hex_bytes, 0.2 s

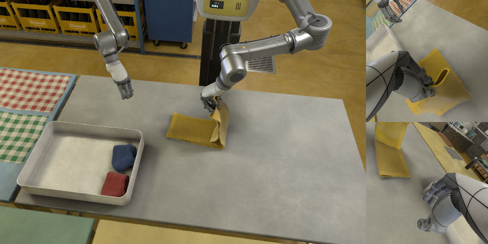R -252 899 888, 0 100 0, 51 0 -86, 44, tips 14 20 134, 24 81 136, 6 81 135, -12 81 131. L 143 867 767, 28 96 -7, 93 -29 -24, 0, tips 17 -39 135, 26 -54 136, 10 -56 137, -11 -52 131. Base. Camera 1065, 1 79 62, 100 -1 0

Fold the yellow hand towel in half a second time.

7E87F280D8008008009318008008008008008008008008008008008007FC59581C76E7FA7FFFFF800800800800800800800800800800800800800800800
